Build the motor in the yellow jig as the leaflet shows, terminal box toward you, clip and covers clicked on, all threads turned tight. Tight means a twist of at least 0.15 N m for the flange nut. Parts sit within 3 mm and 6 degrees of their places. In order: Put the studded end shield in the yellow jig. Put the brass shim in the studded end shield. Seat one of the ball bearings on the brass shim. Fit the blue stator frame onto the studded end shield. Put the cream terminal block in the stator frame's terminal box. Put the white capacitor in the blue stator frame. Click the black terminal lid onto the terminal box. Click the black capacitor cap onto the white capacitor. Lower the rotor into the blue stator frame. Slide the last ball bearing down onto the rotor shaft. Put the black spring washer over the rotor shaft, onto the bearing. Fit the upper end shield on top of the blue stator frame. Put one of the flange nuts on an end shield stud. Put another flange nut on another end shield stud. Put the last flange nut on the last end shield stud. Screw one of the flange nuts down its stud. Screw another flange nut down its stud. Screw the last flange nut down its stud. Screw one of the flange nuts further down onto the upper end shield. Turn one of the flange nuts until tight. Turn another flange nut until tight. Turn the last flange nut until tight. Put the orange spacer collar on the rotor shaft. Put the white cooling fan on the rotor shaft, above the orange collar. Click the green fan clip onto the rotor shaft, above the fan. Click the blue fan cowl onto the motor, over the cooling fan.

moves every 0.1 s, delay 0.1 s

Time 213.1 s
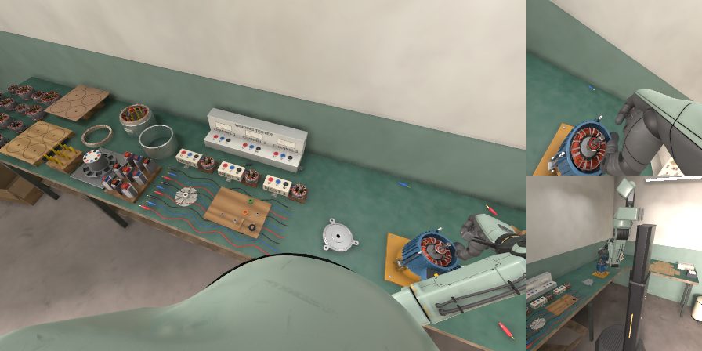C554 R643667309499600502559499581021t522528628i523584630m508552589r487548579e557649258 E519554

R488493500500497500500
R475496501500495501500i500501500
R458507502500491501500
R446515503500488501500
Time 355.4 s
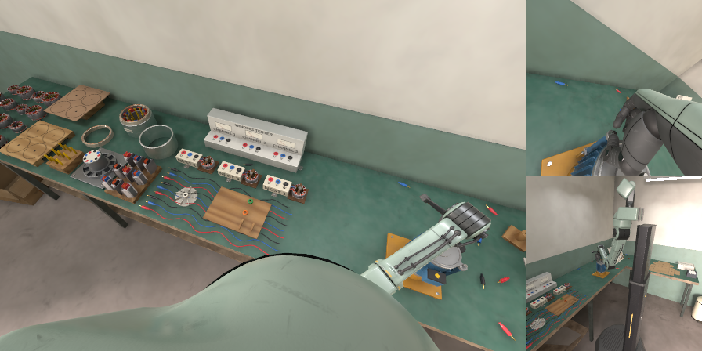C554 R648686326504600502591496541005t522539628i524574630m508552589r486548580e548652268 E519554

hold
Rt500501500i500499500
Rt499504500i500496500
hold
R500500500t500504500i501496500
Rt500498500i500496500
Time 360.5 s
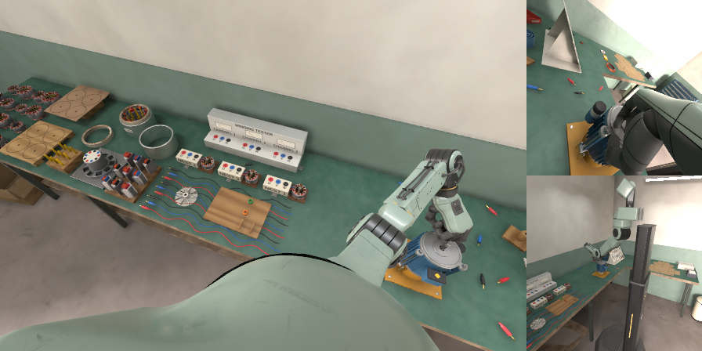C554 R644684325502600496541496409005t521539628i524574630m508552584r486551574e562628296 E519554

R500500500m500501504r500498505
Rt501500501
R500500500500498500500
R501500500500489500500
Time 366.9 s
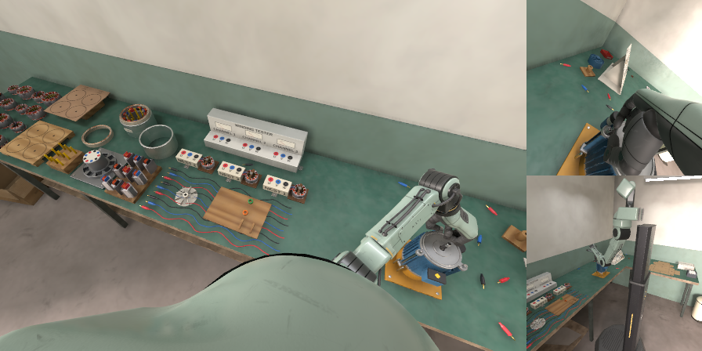C554 R646685324503600498592496462005t522539628i524574630m508552589r486548579e549647280 E519554

R503502505500483500500
R502504504501488500500
R501503502501494499500
hold
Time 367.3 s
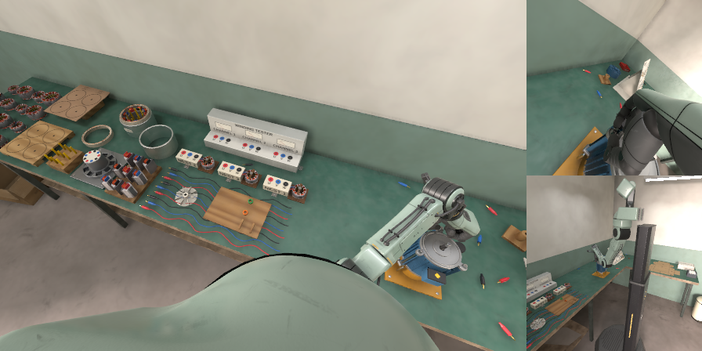C554 R648686326503600498599496486005t522539628i524574630m508552589r486548579e548649276 E519554

hold
hold
R500499500t500502500i500497500
R500498500501500501500t500504500i500495500
hold
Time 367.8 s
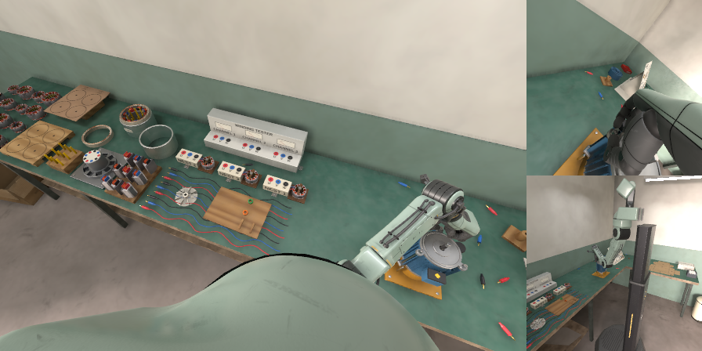C554 R648686326504600499599496487004t522539628i524574631m508552589r486548579e548650276 E519554

R500499500500500500500t500503500i501495500
Rt500498500i501495500
R500500500500501500500i500498500
R500501500500507500500t501510495i501491494m500500499r500501499
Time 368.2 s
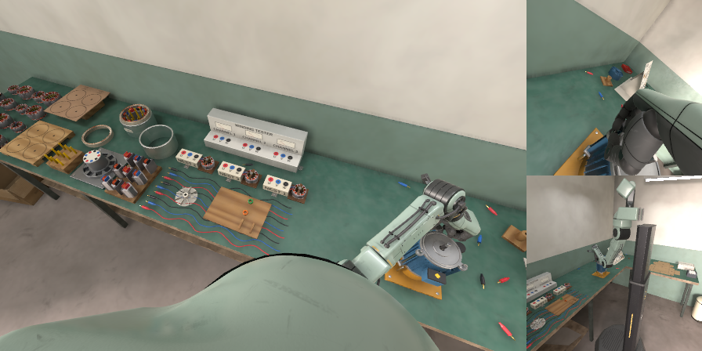C554 R648686326504600499599496487000t522541629i525568631m508552589r486548579e548649276 E519554

R499501500500514500500t503522488i504481487m500500496r500500497
R499501500500517500500t504529482i506475481r500500496
R499501500500517500500m500500496
R499501500500517500500t505529482i506473480m500500496r500500497
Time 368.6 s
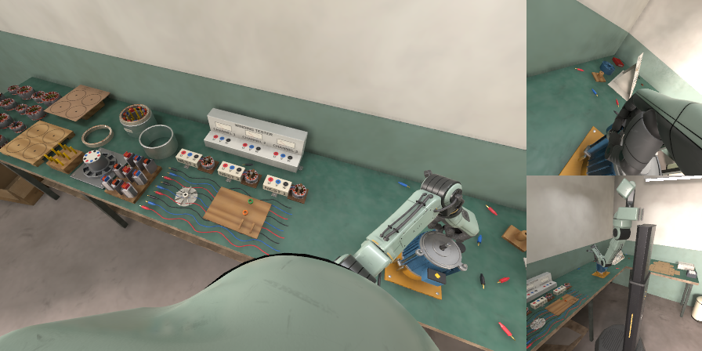C554 R648686326504600499595496470000t521542628i525567630m508552586r486548577e549647279 E519554

R499501499499517500500m500500496r500500497
R499501500499517500500t507529481m500500496r500500497
R499502500500517500500m500500496r500501497
R499502500500517500500m500500496r500501497
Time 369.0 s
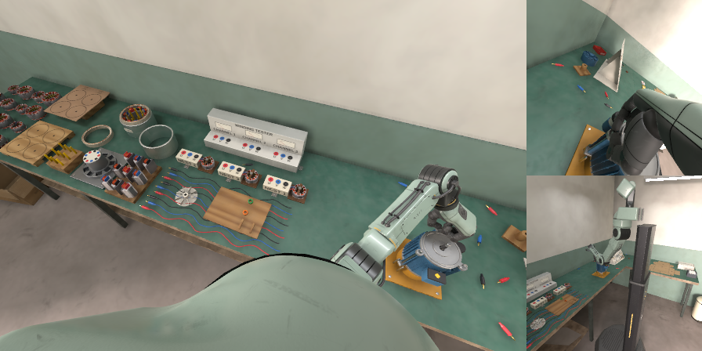C554 R648686326504600498584496446000t520543628i525567631m508552581r486548573e553643285 E519554

R499502500500517501500
R499502500500517501500t508529480m500501498r500501497
R498502500500515500500
R499502500500509500500
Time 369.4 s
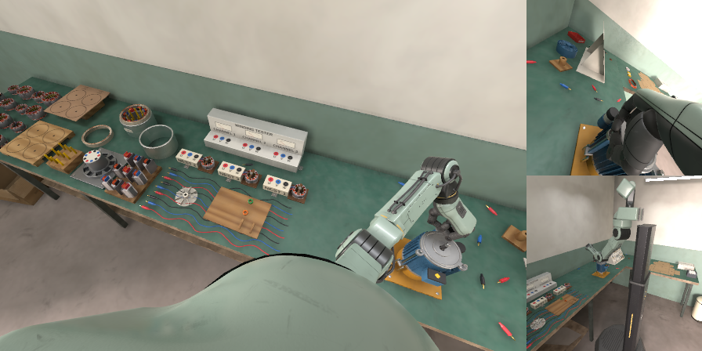C554 R648686326503600497567496426000t520543628i525567631m508553577r486550570e558636291 E519554

R499502500m500501499r500502499
hold
hold
R500500500500500500500
hold
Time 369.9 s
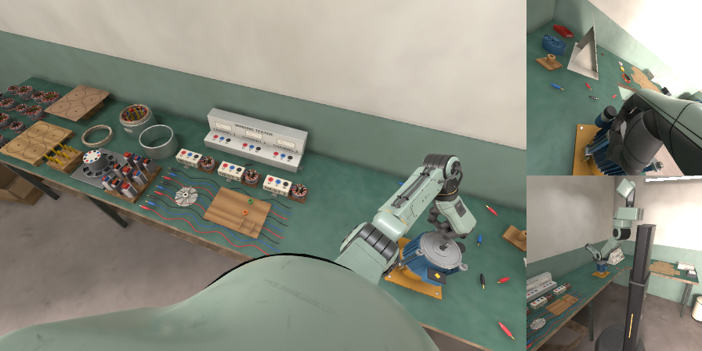C554 R647686326503600497561496421000t520543628i525567631m508554576r486552567e559633292 E519554

hold
hold
R499501500t505519489i503482488
R499502500t501503498i501497498
Rt500499500i500501500
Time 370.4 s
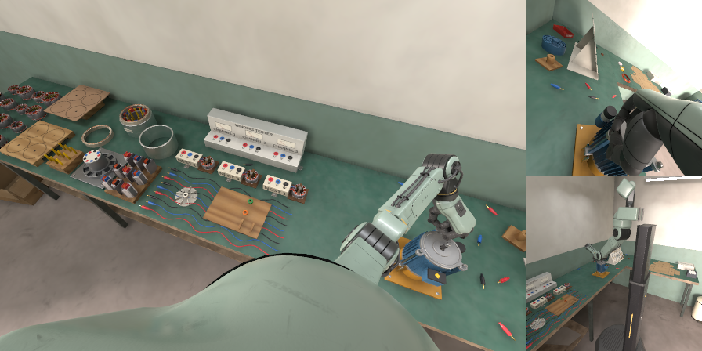C554 R647686326503600497561496421000t520543628i525567631m508554576r486552567e559633292 E519554

R499501501
R498500500t500499500
R497499499t500498500i500501500
R495498497t500495500i500504500
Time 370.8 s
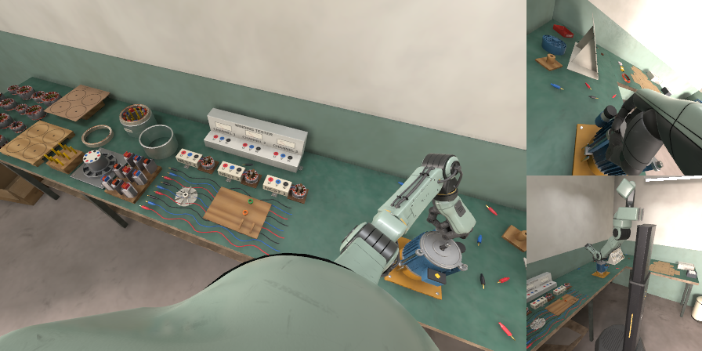C554 R647686326503600497561496421000t520542628i525569631m508554576r486552567e559634292 E519554

R494497496t501495500i499507499m500499506r500498505
R494497496t501498500i498506499m500499507r500497508
R495498496i499502500m500500507r500497508
R497500497499500501500t501501500m500500507r500500503
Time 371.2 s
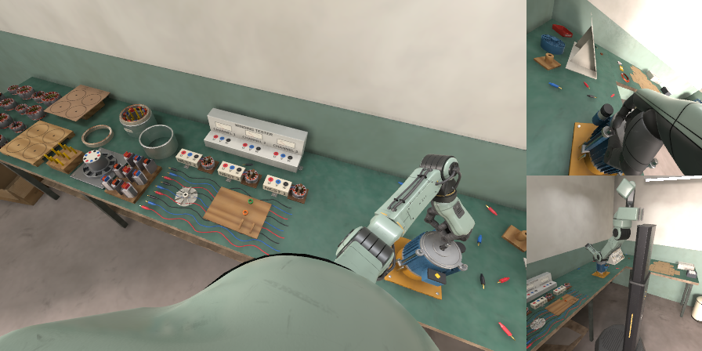C554 R645685325503600497561496421007t521538628i524575630m508553580r486550572e557636291 E519554

Rm499499506r500500503
R501500499m499499505r500500504
Rr500500505
R501500499501499500500r500500505
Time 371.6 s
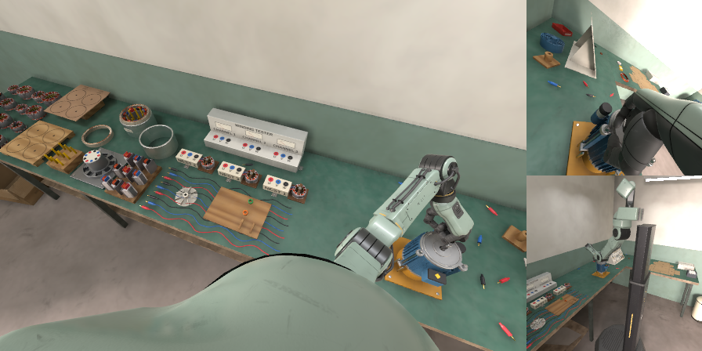C554 R644685324502600496561496421006t522538628i524574631m508552588r487548576e557636290 E519554

R503500500501492500500r500501505
R505500501500484500500r500501505
R507501501500478500500r500502504
R508502501501476500500
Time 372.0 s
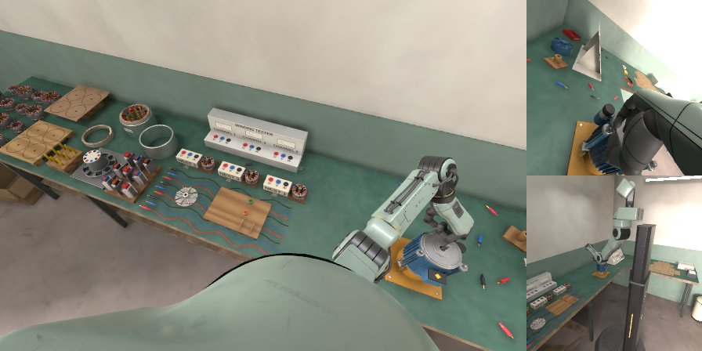C554 R645685325503600496570495428005t522539628i524574631m507552589r487547581e555639289 E519554

R507502502501478500500r500501499
R504503502501483500500r500500497
R502503501501491499500
hold
